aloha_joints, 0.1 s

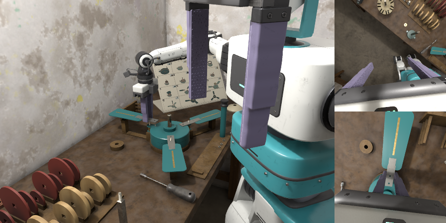R joints 95 106 -103 109 -94 82 -132, 283 -548 106, 0 0 -100, -71 -70 0, 27. L joints -18 140 53 91 -40 107 -139, 362 251 492, 0 0 -100, 0 -100 0, 128. Torso joints 372. Base. Camera 509 522 626, -26 -87 -41, -95 30 -3
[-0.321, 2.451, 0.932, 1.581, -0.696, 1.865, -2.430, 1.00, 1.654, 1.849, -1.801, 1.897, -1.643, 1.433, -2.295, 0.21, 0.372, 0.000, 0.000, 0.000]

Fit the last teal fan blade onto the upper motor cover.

[-0.320, 2.453, 0.933, 1.576, -0.695, 1.868, -2.431, 1.00, 1.663, 1.846, -1.805, 1.898, -1.644, 1.440, -2.292, 0.09, 0.371, 0.000, 0.000, 0.000]
